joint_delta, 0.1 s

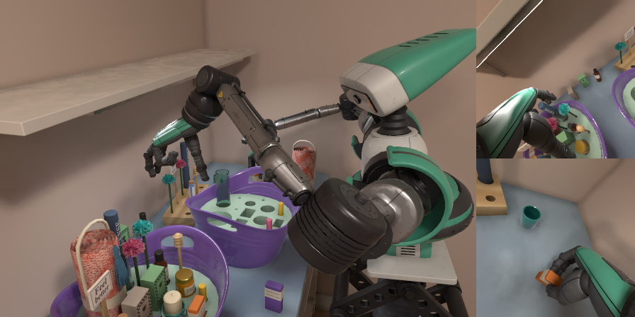R joints 117 75 -124 100 70 -66 73, 498 -420 66, -18 16 -97, 73 -64 -24, 19, tips 16 30 125, 24 65 125, 7 64 125, -10 40 66, -21 39 59. L joints 140 69 -100 110 91 -85 41, 480 276 379, 0 0 -100, -100 0 0, 96, tips 15 12 123, 24 -105 124, 6 -106 125, -10 -40 66, -22 -39 60. Torso joints 249. Base. Camera 135 889 684, 30 -88 -37, -95 -32 -2

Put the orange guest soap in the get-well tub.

R500500500500500500500498t499499500i500497501m500501500r500500500l500500500 Lt500500500i500500500m500500500r500500501l500500500 B500500500
